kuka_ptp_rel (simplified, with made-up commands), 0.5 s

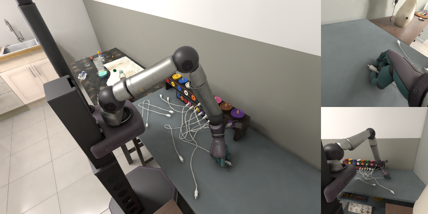R joints 32 67 0 89 114 -50 6, 402 -382 4, 19 -38 -91, -89 -46 0, 10, tips 18 29 107, 17 65 108, 6 43 74, -10 40 66, -21 39 60. Torso joints 777. Base. Camera -40 -634 801, 35 67 -65, 82 -55 -13

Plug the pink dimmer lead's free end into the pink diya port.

PTP_REL {A1 0.02, A2 0.77, A3 -0.02, A4 -0.65, A5 -0.11, A6 0.07, A7 0.13}
GRIP(1.8)
SET_thumb({thumb_x 0.0, thumb_y 3.5, thumb_z -1.0})
SET_index({index_x 0.5, index_y -4.8, index_z -0.8})
